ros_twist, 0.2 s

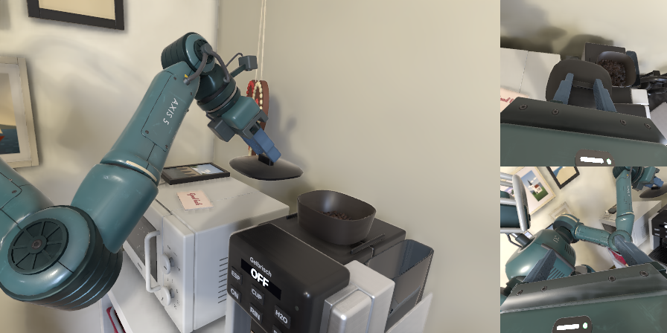R 344 -46 544, -51 85 -15, 84 45 -29, 110. L 471 480 424, 52 49 -70, 69 -72 0, 39. Camera 562 -62 551, -21 94 -28, 97 23 7

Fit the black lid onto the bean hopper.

right_twist: {linear: {x: 0.000, y: 0.000, z: 0.000}, angular: {x: 0.00, y: 0.00, z: 0.00}}
right_gripper: {position: 0.110}
left_twist: {linear: {x: 0.211, y: -0.021, z: -0.018}, angular: {x: 0.03, y: -0.01, z: 0.31}}
left_gripper: {position: 0.030}
